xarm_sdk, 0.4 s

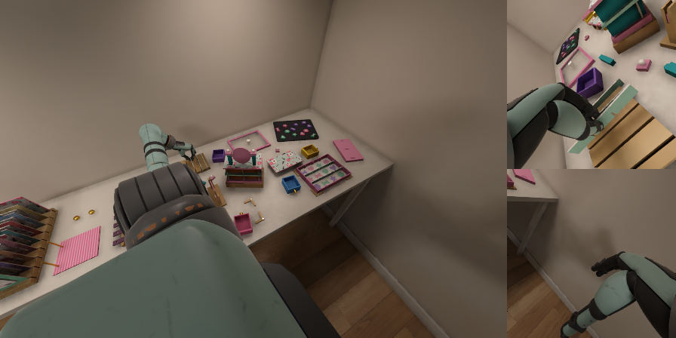R 398 -198 236, 0 0 -100, 100 0 0, 81, tips 13 -10 103, 18 89 104, 3 90 105. L 125 737 59, 0 0 -100, -99 11 0, 0, tips 13 -34 104, 18 -44 105, 4 -45 105. Base. Head 55 47. Camera 68 67 636, 35 56 -76, 82 -57 -5
right.set_servo_cartesian([397.5, -198.4, 236.4, -179.8, 0.1, 90.0])
right.set_gripper_position(850)
right.move_thumb(12.6, -10.3, 103.3)
right.move_index(17.8, 89.0, 104.3)
right.move_middle(3.4, 89.6, 105.3)
left.set_servo_cartesian([125.3, 736.6, 58.7, -180.0, 0.3, -96.3])
left.set_gripper_position(0)
left.move_thumb(12.6, -34.3, 103.8)
left.move_index(18.4, -44.3, 105.1)
left.move_middle(3.5, -44.9, 104.9)
base.move(0.0, 0.0, 0.0)
head.move(55.0, 47.0)

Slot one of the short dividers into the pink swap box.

right.set_servo_cartesian([397.6, -198.3, 236.4, -179.8, 0.0, 90.0])
left.set_servo_cartesian([125.1, 736.7, 72.2, -179.9, 0.2, -96.3])
left.move_thumb(13.6, -45.9, 99.0)
left.move_index(17.0, -36.8, 102.0)
left.move_middle(3.7, -41.6, 102.7)
base.move(-0.2, 0.2, 0.0)
